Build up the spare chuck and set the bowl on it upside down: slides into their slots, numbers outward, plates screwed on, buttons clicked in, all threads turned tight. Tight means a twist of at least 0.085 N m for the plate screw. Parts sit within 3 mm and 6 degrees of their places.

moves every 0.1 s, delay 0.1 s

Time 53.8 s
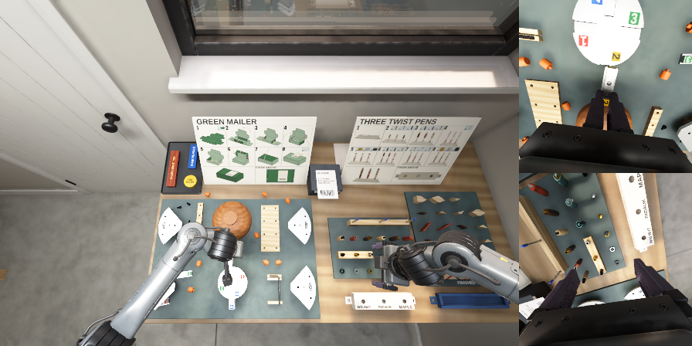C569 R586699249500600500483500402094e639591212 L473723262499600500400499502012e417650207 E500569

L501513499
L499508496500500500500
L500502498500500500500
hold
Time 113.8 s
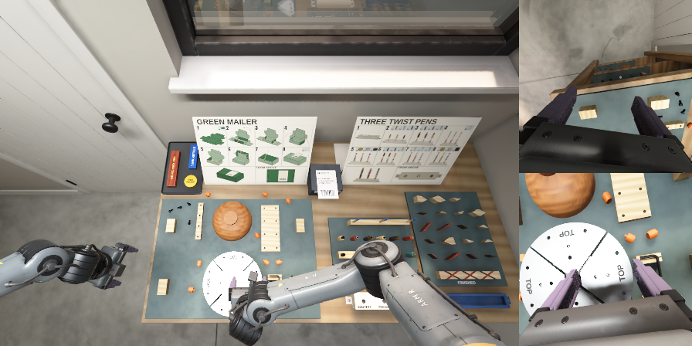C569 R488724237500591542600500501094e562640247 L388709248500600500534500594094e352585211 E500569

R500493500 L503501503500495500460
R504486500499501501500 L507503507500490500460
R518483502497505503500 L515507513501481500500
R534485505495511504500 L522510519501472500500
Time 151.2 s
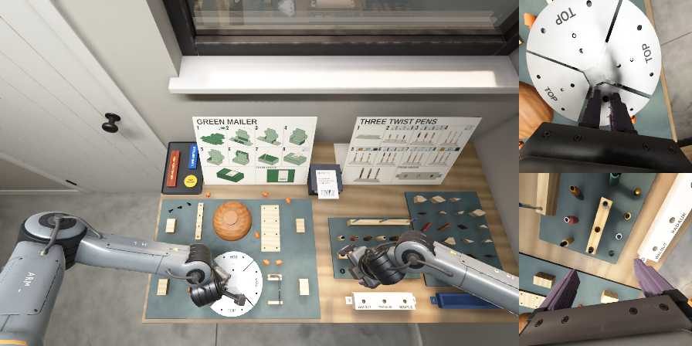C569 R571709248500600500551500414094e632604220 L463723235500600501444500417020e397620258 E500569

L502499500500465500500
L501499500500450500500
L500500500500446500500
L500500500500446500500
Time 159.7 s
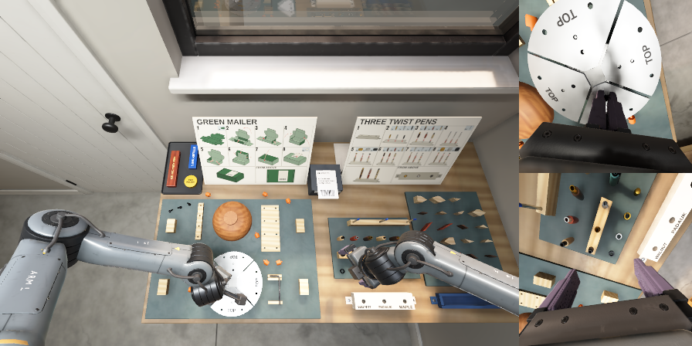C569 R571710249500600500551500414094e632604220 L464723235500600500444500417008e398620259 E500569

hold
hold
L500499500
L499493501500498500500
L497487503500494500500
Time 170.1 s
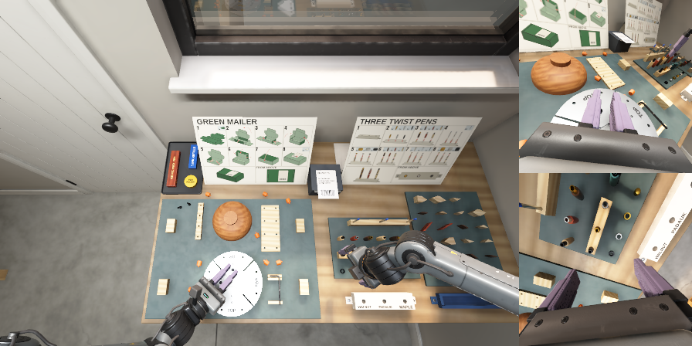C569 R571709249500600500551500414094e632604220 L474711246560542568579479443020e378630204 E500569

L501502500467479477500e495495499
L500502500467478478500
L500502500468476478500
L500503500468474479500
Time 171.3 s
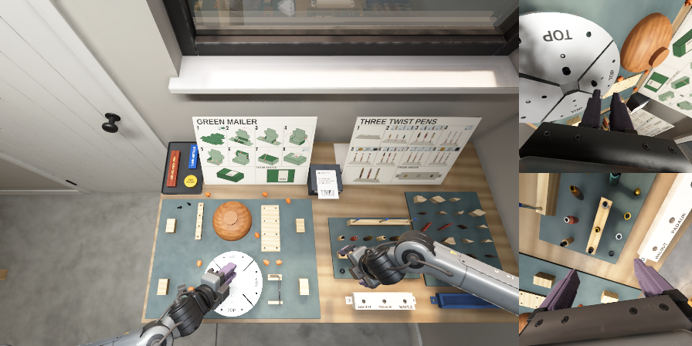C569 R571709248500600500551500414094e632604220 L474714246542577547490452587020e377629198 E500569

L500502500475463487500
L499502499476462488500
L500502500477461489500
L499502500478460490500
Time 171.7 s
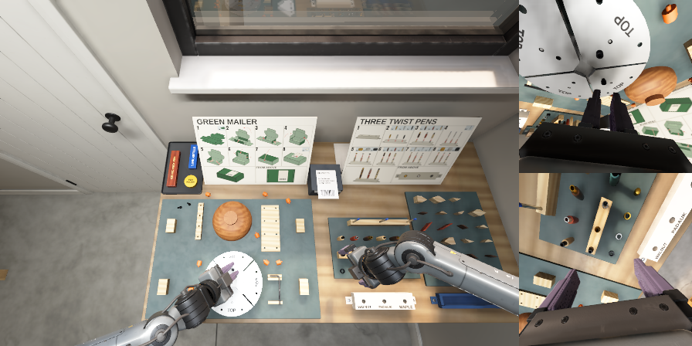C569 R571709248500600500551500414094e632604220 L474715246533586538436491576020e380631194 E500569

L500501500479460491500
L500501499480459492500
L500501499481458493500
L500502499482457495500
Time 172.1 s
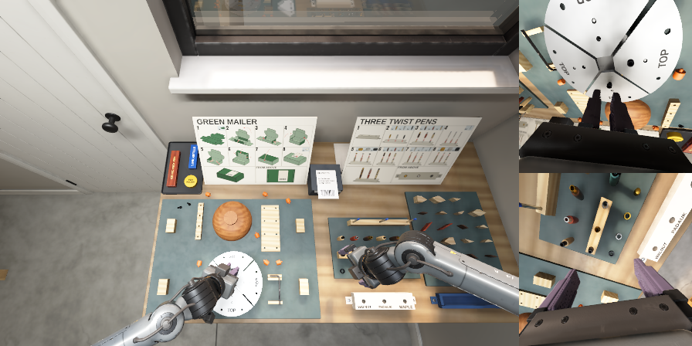C569 R571709249500600500551500414094e632604220 L474715246524593528404518523020e389636184 E500569

L499502500484457496500
L499501500485457497500
L499501499485456499500
L500501499486456500500
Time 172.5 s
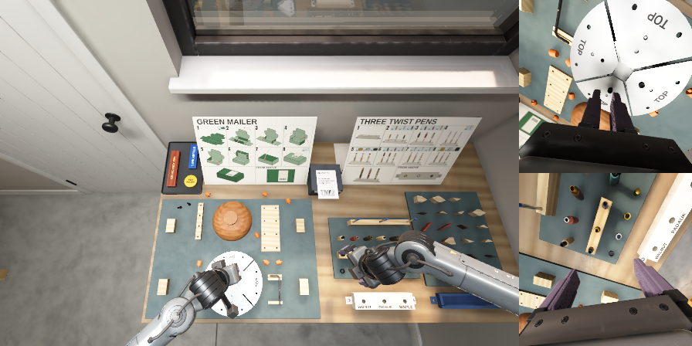C569 R571710248500600500551500414094e632604220 L474716246515597517413521455020e407641172 E500569

L499501500488456502500
L498501500490456503500
L499500500491459504500
L500501499493464504500
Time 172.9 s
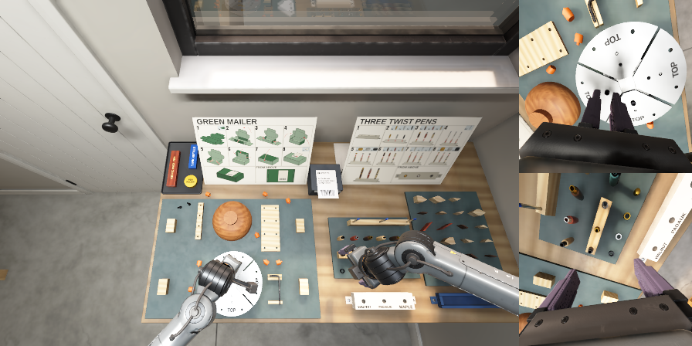C569 R571709249500600500551500414094e632604220 L473716245505600506462507408020e415645176 E500569

L500504500496475503500
L499506500497486502500
L500504500
L500501501
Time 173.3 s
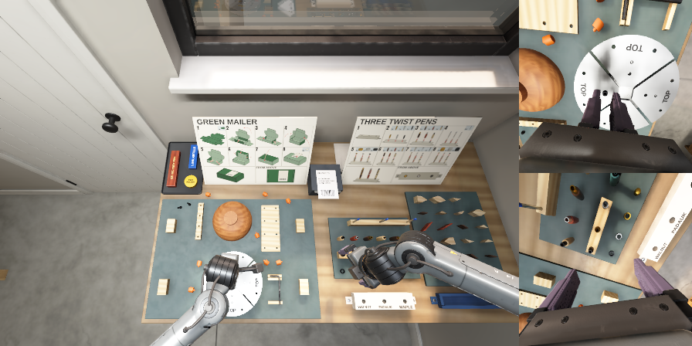C569 R571710248500600500551500414094e632605220 L473718245500600500494500400020e417647180 E500569

hold
hold
L500504500
L500507500
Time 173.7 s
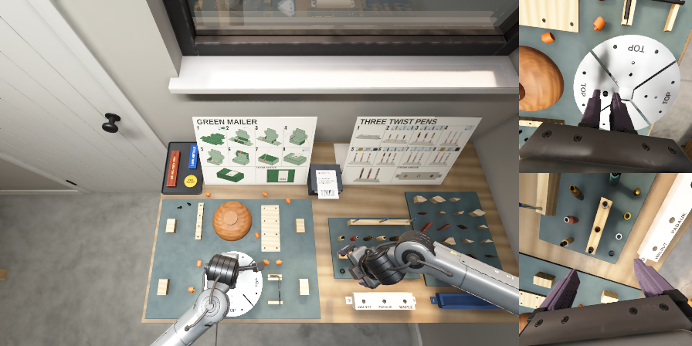C569 R571709249500600500551500414094e632604220 L473719245500600500493500400020e417647180 E500569

L501508500
L500508500
L500505500
hold
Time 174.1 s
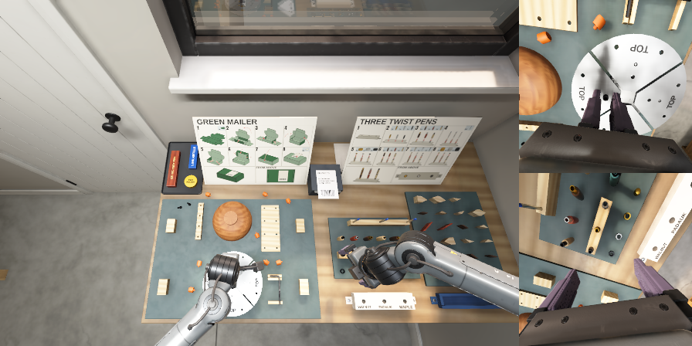C569 R571709248500600500551500414094e632604220 L473722245500600500493500400020e420647179 E500569

hold
L500500500501500500480
hold
hold
hold
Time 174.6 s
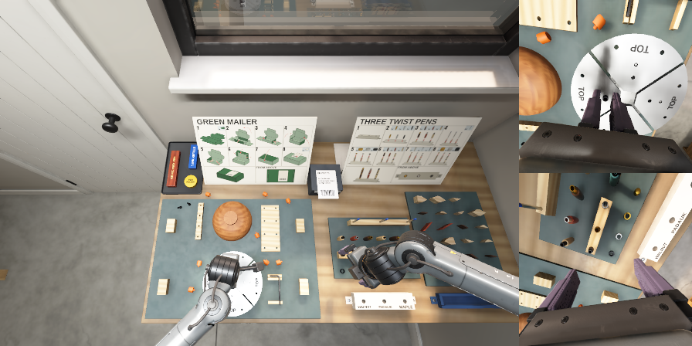C569 R571709248500600500551500414094e632604220 L473722245500600500493500400019e419647179 E500569

hold
hold
L500500500500503500500
L500500500500523500500
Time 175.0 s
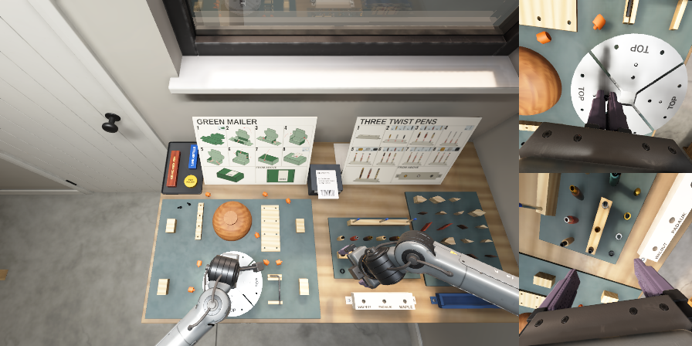C569 R571709249500600500551500414094e632604220 L473722245500600500493500400009e419647179 E500569

L500500500500544500500
L500500500500553500500
L500500500500554500500
L500500500500554500500
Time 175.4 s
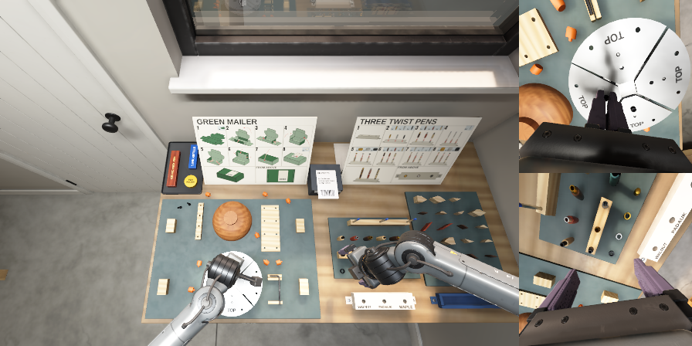C569 R571709249500600500551500414094e632604220 L473722245500600500434500425009e415646180 E500569

L500500500500554500500
L500500500500555500500
L500500500500555500500
L500500501500554500500e495502512
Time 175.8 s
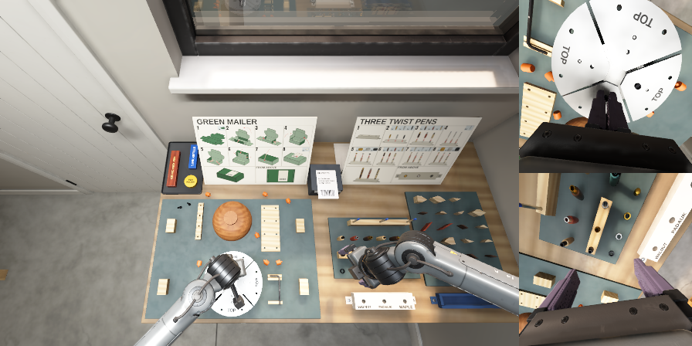C569 R571709248500600500551500414094e632604220 L473722245500600500400500499008e412646181 E500569

L500500501500554500500
L500501500500554500500
L500501500500554500500
L501501500500555500500
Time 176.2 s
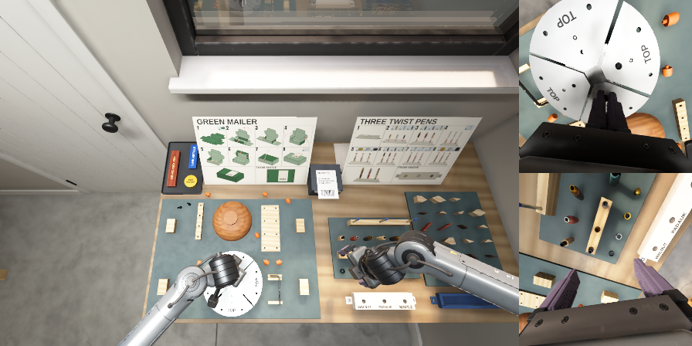C569 R571709249500600500551500414094e632604220 L473722245501600500432500573008e410647188 E500569

L501500500500555500500
L501500500500554500500
L501501500500554500500
L501501500500554500500
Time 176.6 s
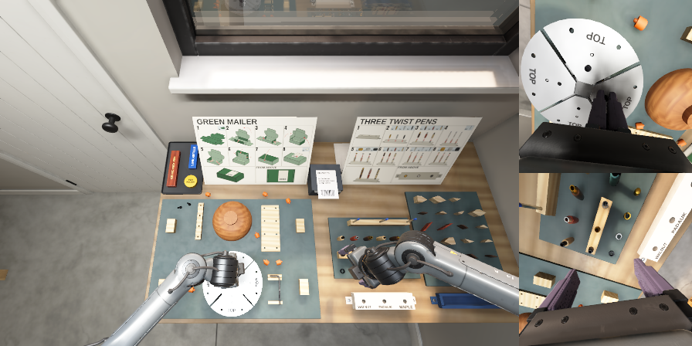C569 R571709248500600500551500414094e632604220 L473722245500600500508500600008e409648197 E500569

L501501500500554500500
L501501500500554500500
L501501499500555500500
L501501499500555500500
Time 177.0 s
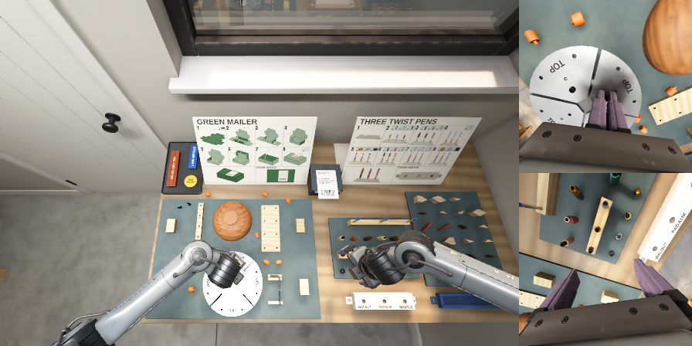C569 R571709249500600500551500414094e632604220 L473722245500600500579501561008e404646214 E500569

L500501499500554499500
L500501499500554499500
L500501499500554500500
L500501499500554500500
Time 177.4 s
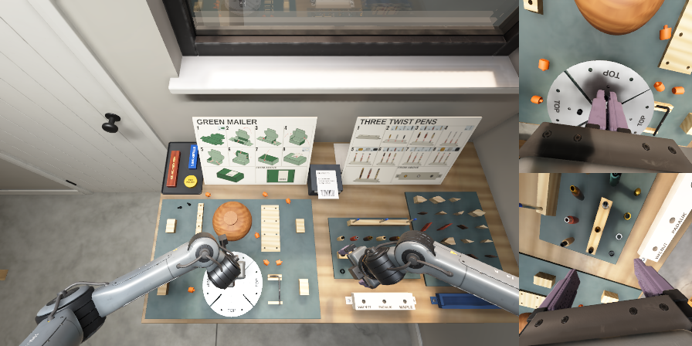C569 R571709249500600500551500414094e632604220 L473722245500600500598500482008e400640229 E500569

L500501499500555500500e498490524
L500501499500555500500
L499501500500554500500
L499501500500554500500
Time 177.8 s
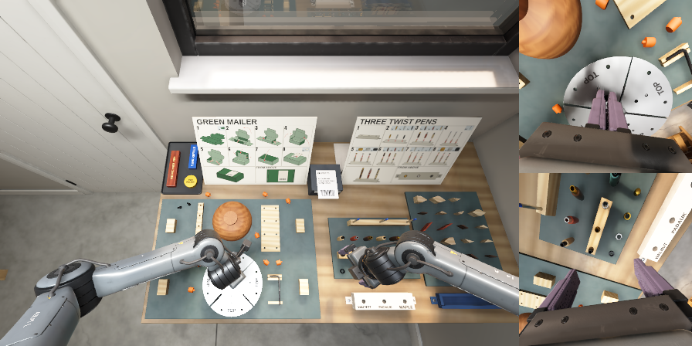C569 R571709249500600500551500414094e632604220 L474722245500600500553500415008e400635240 E500569

L499501500500555500500
L499501500500555500500
L499501500500554500500
L499501500500552500500e506489518
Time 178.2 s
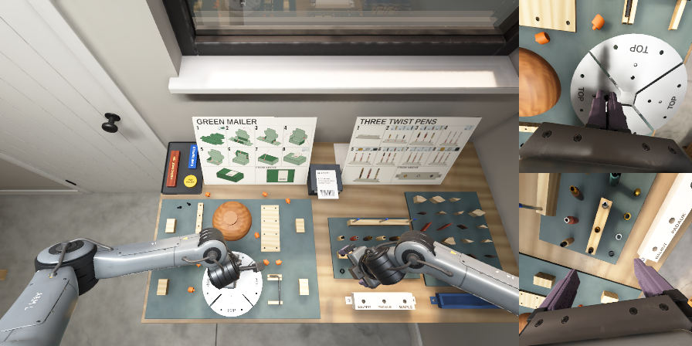C569 R571709249500600500551500414094e632604220 L473722245500600500473500404008e401629250 E500569

L500501500501547500500
L500501500501529500500
hold
L500501500500501501500
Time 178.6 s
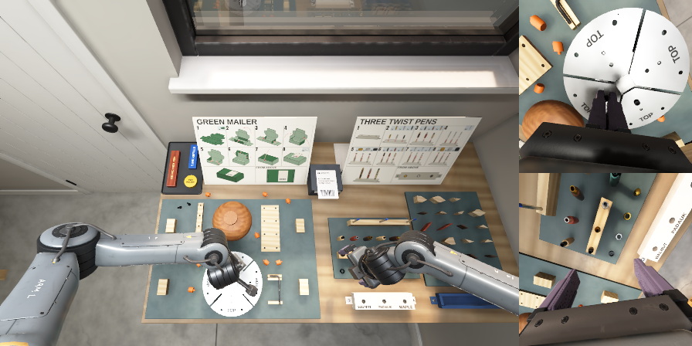C569 R571709249500600500551500414094e632605220 L473722245501600500426501433008e402626255 E500569

hold
L500501500500499500500
hold
hold
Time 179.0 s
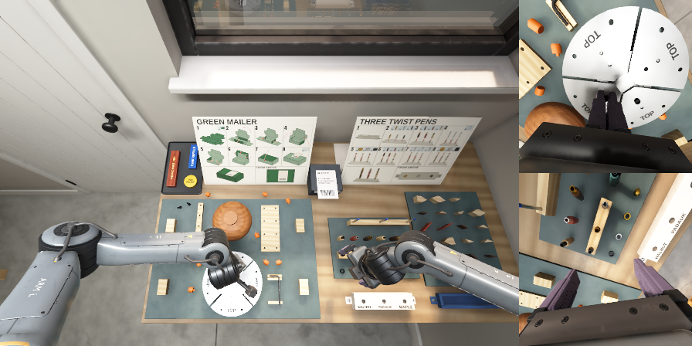C569 R571709248500600500551500414094e632604220 L473722245500600500426500433008e402626255 E500569

L500501500500499500512
hold
hold
hold
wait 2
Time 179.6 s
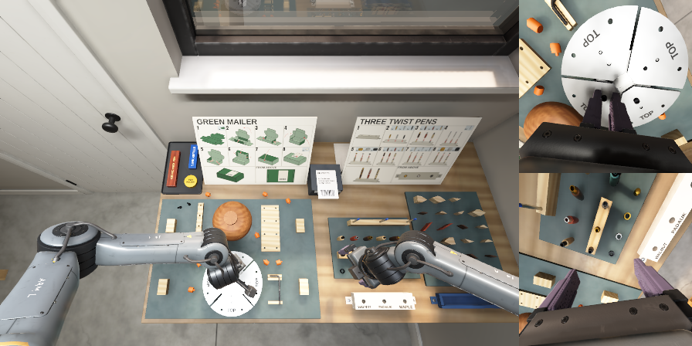C569 R571710248500600500551500414094e632604220 L473722245500600500426500433020e402626255 E500569

L502500501500496500500
L501499501500476500500
L501499500500456500500
L500500499500447500500
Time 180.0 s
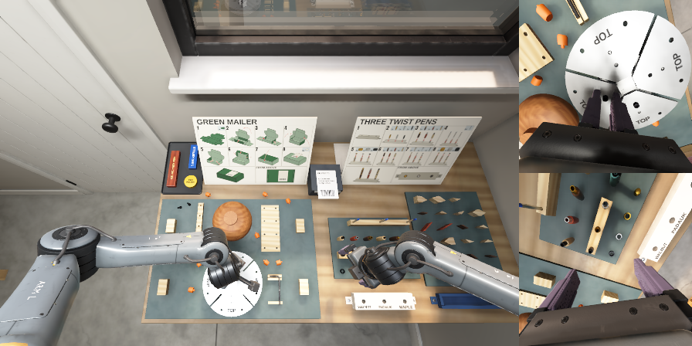C569 R571709248500600500551500414094e632604220 L473722245500600500453500412020e401629251 E500569

L500501500500445500500
L500500500500445500500e497515475
L501500500500445500500
L500500500500445500500
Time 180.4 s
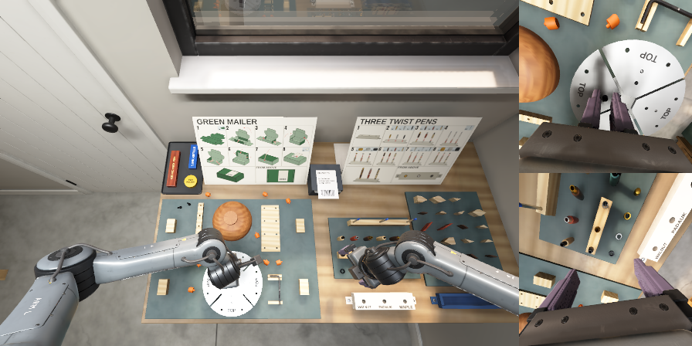C569 R571709248500600500551500414094e632604220 L474722245500600500534500406020e400635241 E500569

L500500500500446501500
L500500500500445501500
L501500500501445500500e502512471
L500500500501445500500
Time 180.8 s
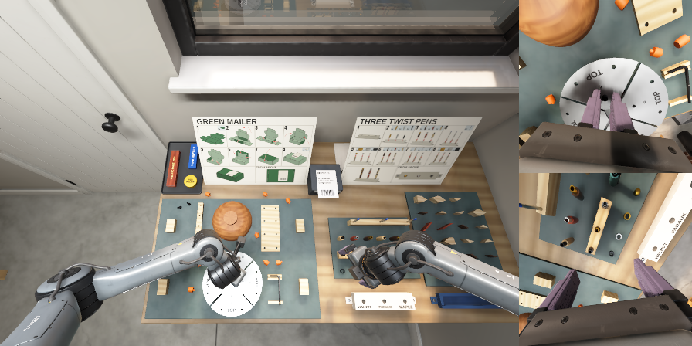C569 R571709249500600500551500414094e632604220 L473722245500600500593500462020e400640230 E500569

L500500499500446500500
L500500501500446500500
L500500500500445500500
L500500500500445500500e511510463
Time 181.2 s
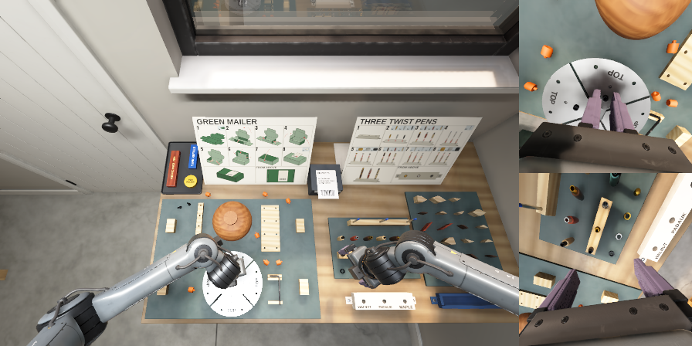C569 R571709249500600500551500414094e632604220 L473722245500600500590500543020e402644217 E500569

L501500500500445500500
L501500500500446501500
L500500500500446501500
L500500500501446500500
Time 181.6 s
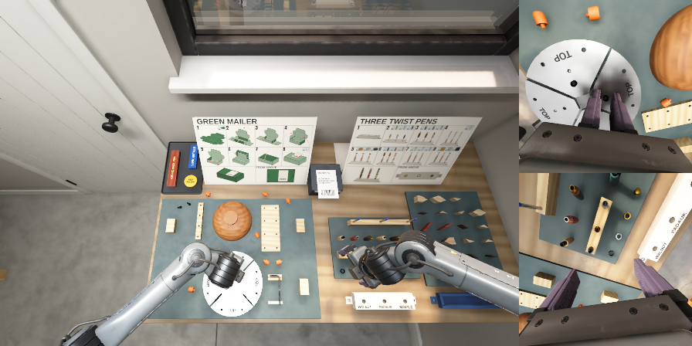C569 R571709249500600500551500414094e632604220 L474722245500600499529501596020e409648200 E500569

L500499500501446500500
L500499501500446500500
L501500500500446500500
L500500500501446500500
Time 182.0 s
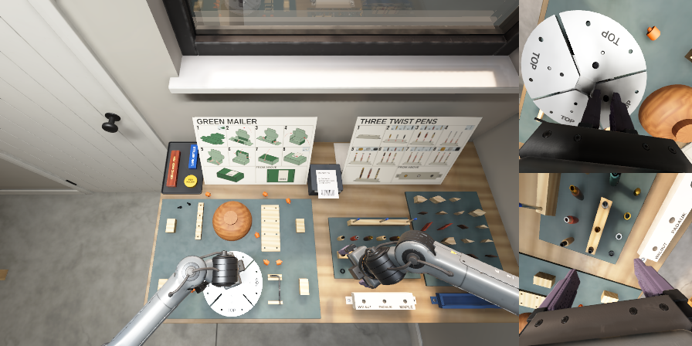C569 R571709248500600500551500414094e632604220 L474722245500600499448501585020e411647188 E500569

L499500501501446500500
L500500501500446500500
L501500500500446500500
L500499500500446500500
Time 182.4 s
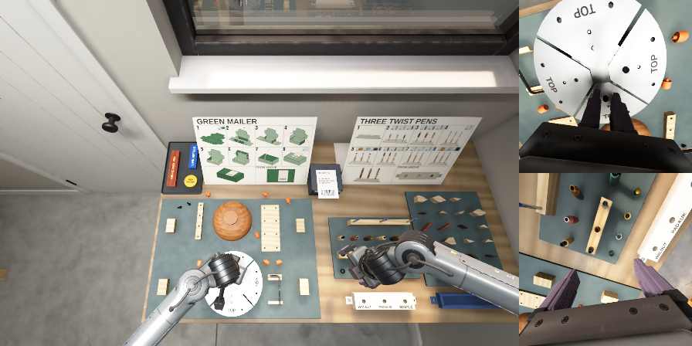C569 R571709248500600500551500414094e632604220 L474722245500600500402500519020e412646183 E500569

L499499501500445500500
L501500500500446500500
L501500500501446501500
L499500500501446501500
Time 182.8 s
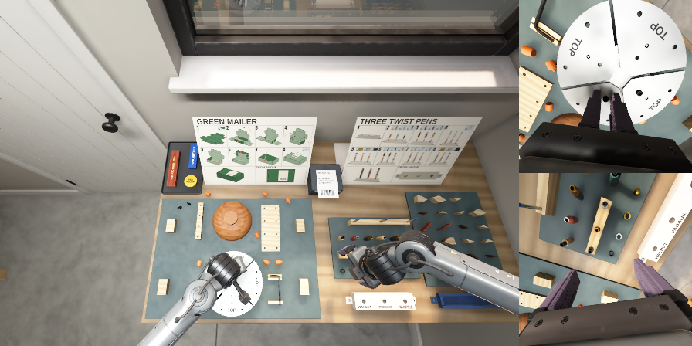C569 R571709248500600500551500414094e632604220 L474722245500600500420500440020e414646180 E500569

L499500501500446500500
L500500500500448500500
L500500500500453500500
L499500500500471500500
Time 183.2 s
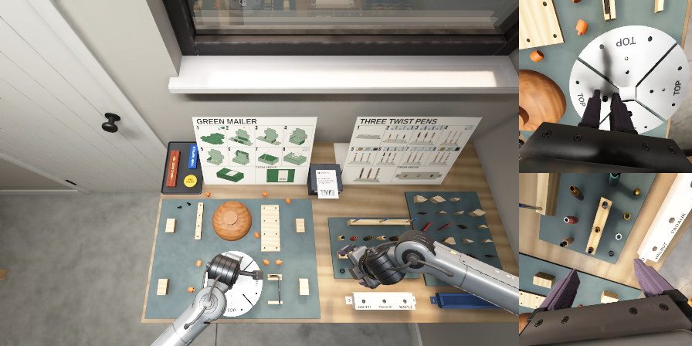C569 R571709249500600500551500414094e632604220 L473722245500600500485500401020e419647178 E500569

hold
hold
L499500501500501501480
hold
